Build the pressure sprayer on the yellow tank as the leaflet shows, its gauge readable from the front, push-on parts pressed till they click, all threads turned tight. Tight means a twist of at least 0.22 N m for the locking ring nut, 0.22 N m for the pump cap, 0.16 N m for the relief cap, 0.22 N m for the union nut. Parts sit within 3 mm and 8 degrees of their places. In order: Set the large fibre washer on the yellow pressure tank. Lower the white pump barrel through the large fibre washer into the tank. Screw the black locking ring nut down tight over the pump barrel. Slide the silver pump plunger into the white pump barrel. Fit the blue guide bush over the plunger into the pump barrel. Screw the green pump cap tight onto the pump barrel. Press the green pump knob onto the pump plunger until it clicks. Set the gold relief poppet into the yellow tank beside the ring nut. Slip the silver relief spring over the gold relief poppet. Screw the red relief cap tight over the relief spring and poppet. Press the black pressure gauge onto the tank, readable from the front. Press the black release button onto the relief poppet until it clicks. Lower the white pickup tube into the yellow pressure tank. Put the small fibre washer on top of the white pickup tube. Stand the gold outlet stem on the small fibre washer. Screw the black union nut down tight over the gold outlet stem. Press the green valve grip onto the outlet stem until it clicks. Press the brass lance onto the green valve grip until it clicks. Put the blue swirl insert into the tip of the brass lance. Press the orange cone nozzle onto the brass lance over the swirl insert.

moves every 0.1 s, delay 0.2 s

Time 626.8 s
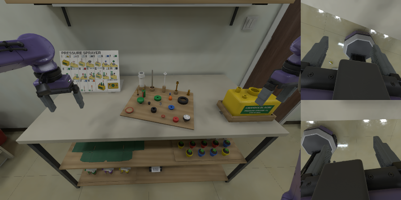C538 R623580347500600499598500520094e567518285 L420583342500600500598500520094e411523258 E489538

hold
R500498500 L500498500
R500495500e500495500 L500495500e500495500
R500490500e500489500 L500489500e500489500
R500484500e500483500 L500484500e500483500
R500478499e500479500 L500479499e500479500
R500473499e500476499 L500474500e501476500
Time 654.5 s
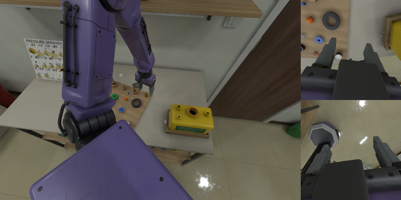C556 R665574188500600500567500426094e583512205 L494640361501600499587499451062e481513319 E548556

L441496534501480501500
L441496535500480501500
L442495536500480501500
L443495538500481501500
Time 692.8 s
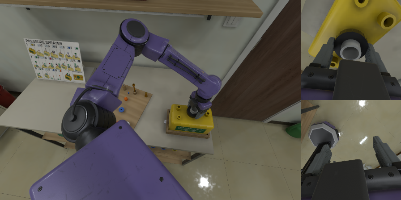C556 R665574188500600499567500426094e583512205 L561648330500600500465500594068e488556349 E548556

L499500500500457501500
L500499500501444500500
L500499500501437500500e507483492
L500499500500434500500
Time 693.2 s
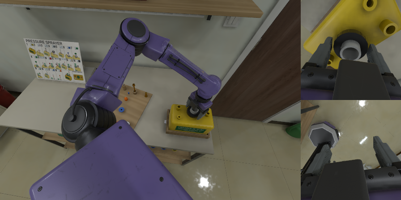C556 R665574188500600499567500426094e583512205 L561648330500600499443500582078e488555348 E548556

L499500500500433500500
L499500501500433500500e509480488
L499500500500433500500
L499499500500434500500
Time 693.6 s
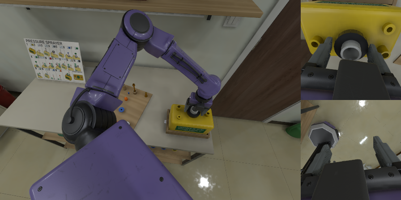C556 R665574188500600499567500426094e583512205 L561648331500600500401500517078e491548345 E548556

L499499500500434500500e512480483
L499499500500433501500
L499500499500433501500e514482481
L500499500500433500500
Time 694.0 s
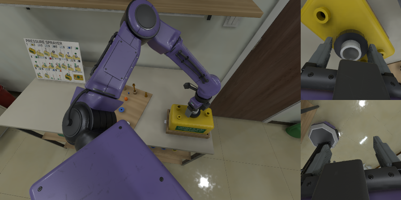C556 R665574188500600499567500426094e583512205 L561648331500600500421500439078e495541340 E548556

L500500500501434500500
L500500500501434500500
L500500499500434500500e515486475
L500499499500433500500
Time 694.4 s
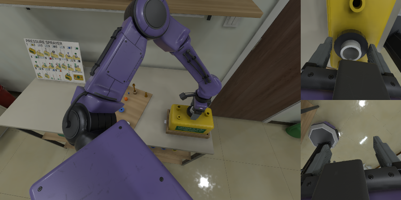C556 R665574188500600499567500426094e583512205 L561648330500600500491500400078e501534332 E548556

L500499500500433500500
L500499500500433500500
L500500500500434500500e514493475
L500500500500434500500
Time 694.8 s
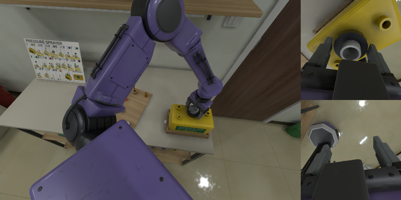C556 R665574188500600499567500426094e583512205 L561648330500600500567500426078e506529322 E548556

L500500500500434500500
L500499501501435500500
L500500500501445500500
L500500500500458500500
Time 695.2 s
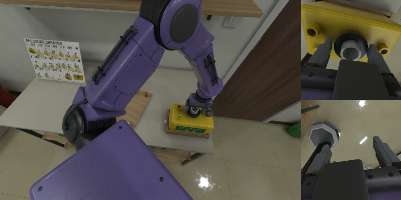C556 R665574188500600499567500426094e583512205 L561648330500600500600500499078e511527313 E548556

L500500500500476500500
L500500500500489500500
hold
hold
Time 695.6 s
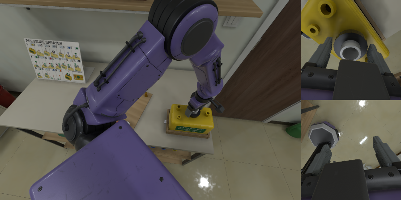C556 R665574188500600500567500426094e583512205 L561648330500600500585500553078e515527306 E548556

hold
L499500500500511500485
L499500500500524500500e494500513
L499500500500541500500
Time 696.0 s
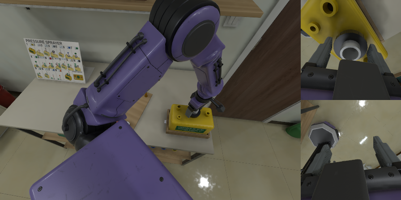C556 R665574188500600499567500426094e583512205 L561648330500600500583500555078e515527305 E548556

L499500500499553500500
L499500500499560500500
L499500500499562500500
L500500500499562500500
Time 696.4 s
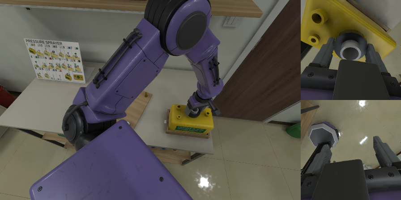C556 R665574188500600500567500426094e583512205 L561648330500600500599500516069e513527311 E548556

L500500500499563500500e485508528
L500500500499563500500
L499500500500563500500
L500501500500562500500e484513528
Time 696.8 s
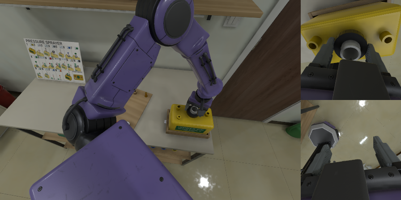C556 R665574188500600500567500426094e583512205 L561648330500600500582500443069e508528320 E548556

L500501500500562500500
L500501500500562500500
L500501500500563500500
L500501500500563500500e485519523
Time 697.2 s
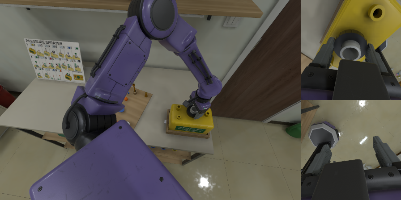C556 R665574188500600500567500426094e583512205 L561648330500600500519500402069e502533329 E548556

L500501500500563500500
L501501500500562500500
L501501500499561500500
L501501500499552500500e490518514
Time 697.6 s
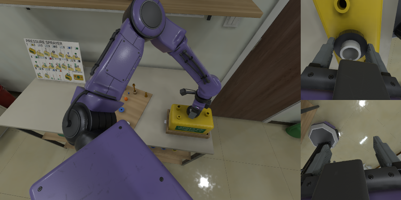C556 R665575188500600500567500426094e583512205 L561648331500600500444500417069e497539337 E548556

L501501500499540500500
L501501500500523501500
hold
L500501500500503501500
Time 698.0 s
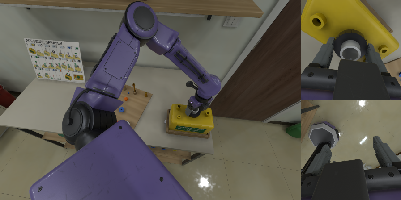C556 R665574188500600500567500426094e583512205 L561648331500600500405500468069e493544342 E548556

hold
hold
L500501500500504501490
L500501500500509501500
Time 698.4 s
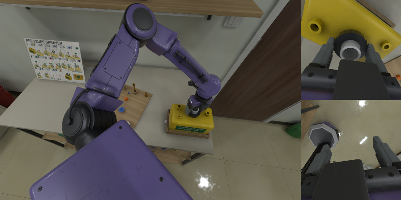C556 R665574188500600500567500426094e583512205 L561648331500600500402500478069e493545343 E548556

L500501500500512501500
L501501500500513501500
L501501500500513501500e498507504
L501501500500514501500
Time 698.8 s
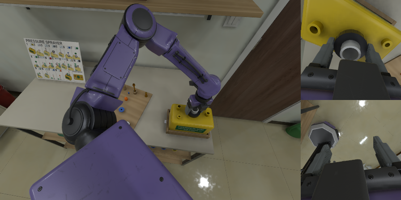C556 R665574188500600500567500426094e583512205 L561648331500600500401500486069e493545343 E548556

L501501500500514501500
L501501500500514501500
L501501500500514501500
L501501500500514501500
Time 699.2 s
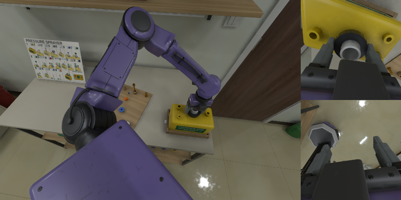C556 R665574188500600500567500426094e583512205 L561648331500600500400500503069e492548345 E548556

L501501500500513501500
L501501500500513501500
L501501500500513501500
L501501500500514501500
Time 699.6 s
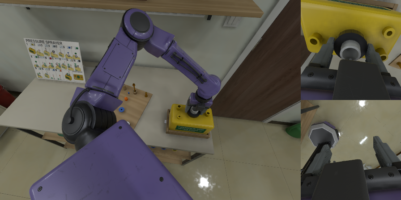C556 R665574188500600500567500426094e583512205 L561648331500600500402500520069e491549345 E548556

L501501500500514501500
L501501500500514501500
L501501500500514501500
L501501500500514501500
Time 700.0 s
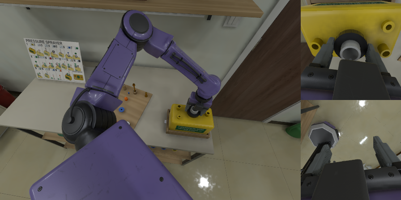C556 R665574188500600500567500426094e583512205 L561648331500600500407500536069e491550346 E548556

L501501500500514501500e499507503
L501500500500499500500 B500500500
hold
hold
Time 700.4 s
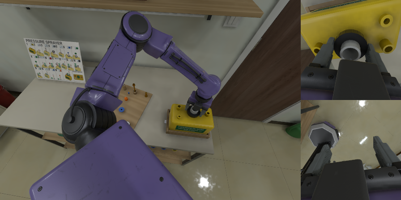C556 R665574188500600500567500426094e583512205 L561648331500600500414500551069e490551347 E548556

hold
hold
L501500500500501500500
L501500500500504500500
L501500500500507500500
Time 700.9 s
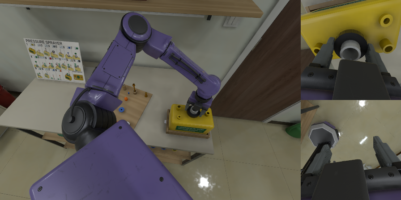C556 R665574188500600500567500426094e583512205 L561648331500600500412500548069e490552347 E548556

L501500499500509500500
L501500500500508500500
hold
hold
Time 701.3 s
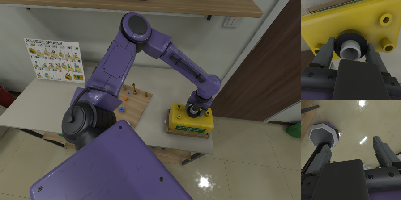C556 R665574188500600500567500426094e583512205 L561648331500600500415500552069e489552347 E548556

hold
L501500500500503500511
hold
hold
hold
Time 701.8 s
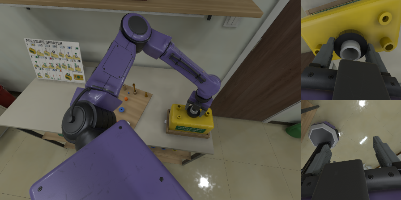C556 R665574188500600500567500426094e583512205 L561648331500600500416500554069e490552347 E548556

L500499500500495500500
L499498500500485500500
L499496500500471500500
L500494500500456500500
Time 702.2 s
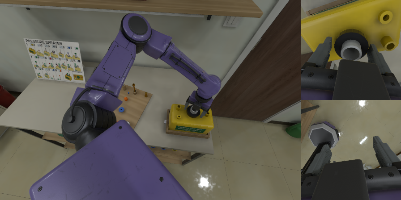C556 R665574188500600500567500426094e583512205 L561648331500600500416500555080e489552347 E548556

L500493500500446500500
L500492500500441500500e507479487
L499492500500440500500e506479487
L499492500500440500500e507480486
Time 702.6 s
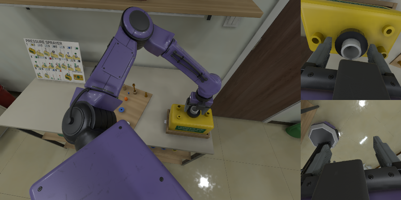C556 R665574188500600499567500426094e583512205 L561646331500600500401501511080e491546344 E548556

L499492500500440500500e509478483
L500492500500440500500e509478481
L500492500500439500500e510478480
L500492500499439500500
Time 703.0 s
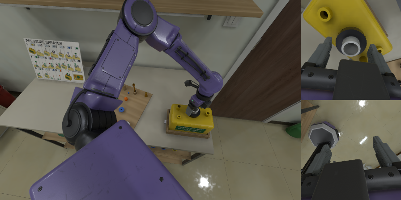C556 R665574188500600499567500426094e583512205 L561644331501600500419501441080e493539339 E548556

L500492500499440500500
L500492500500440500500
L500493500500446500500
L500494500500455500500
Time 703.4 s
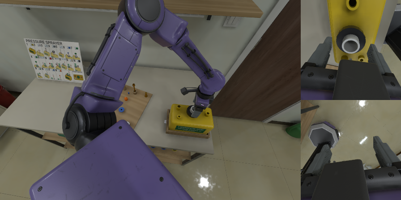C556 R665574188500600500567500426094e583512205 L561641331501600500481500402080e497531332 E548556

L500496500500470500500
L499498501500484500500e501498496
hold
hold
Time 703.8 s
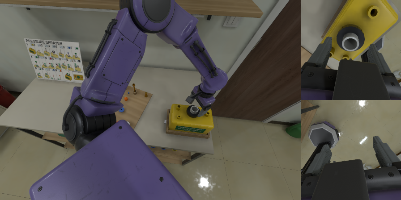C556 R665574188500600500567500426094e583512205 L561639331501600500538500407080e500526324 E548556

L500500500
hold
L498495500500500500460
L493486503500498500460
